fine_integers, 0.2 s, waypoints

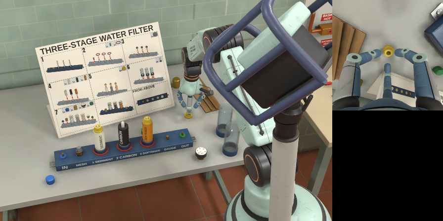R 330 -466 49, 0 0 -100, 75 66 0, 38, tips 0 -26 146, 24 14 147, -23 13 146. Base. Camera -3 930 1266, 22 -72 -65, -95 -30 1
33032,-46606,4937,13013,28586,76,3764,0,-2633,14636,2350,1351,14663,-2343,1348,14629,0,0,0

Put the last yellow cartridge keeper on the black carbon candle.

33080,-46458,4186,13027,28617,44,3722,0,-2643,14611,2333,1354,14668,-2326,1352,14634,-4,-1,0
